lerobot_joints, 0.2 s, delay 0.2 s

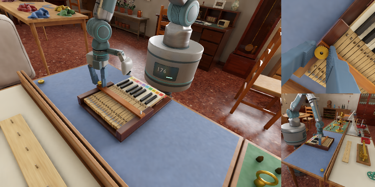R joints 30 42 116 -1 21 -36, 444 -240 800, 0 -1 -100, -12 99 0, 27. Torso joints 183. Base. Camera 920 119 1196, -76 -25 -60, -39 92 10
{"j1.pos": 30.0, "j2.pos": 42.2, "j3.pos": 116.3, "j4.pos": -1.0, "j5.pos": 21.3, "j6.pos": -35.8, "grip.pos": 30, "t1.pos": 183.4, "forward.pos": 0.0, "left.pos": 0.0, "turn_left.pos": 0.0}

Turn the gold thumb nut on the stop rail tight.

{"j1.pos": 29.9, "j2.pos": 42.9, "j3.pos": 114.4, "j4.pos": 0.1, "j5.pos": 22.0, "j6.pos": 20.9, "grip.pos": 0, "t1.pos": 183.4, "forward.pos": 0.0, "left.pos": 0.0, "turn_left.pos": 0.0}
